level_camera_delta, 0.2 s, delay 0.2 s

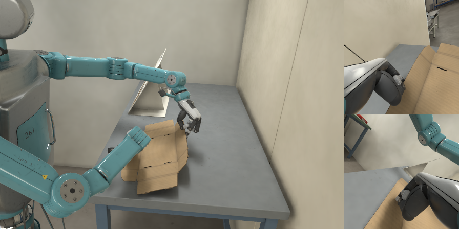R -123 604 944, -4 94 33, -12 -34 93, 0, tips 21 44 80, 17 46 124, 6 44 74. L 82 531 965, -16 97 -19, -85 -4 52, 0, tips 21 -45 80, 17 -48 125, 6 -44 74. Base. Camera 618, 2 42 91, 100 -5 0

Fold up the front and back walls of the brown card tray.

R500508500499500500500t500500500i499504501m500500500 L435430499499501503500t500500500i500503499m500500500
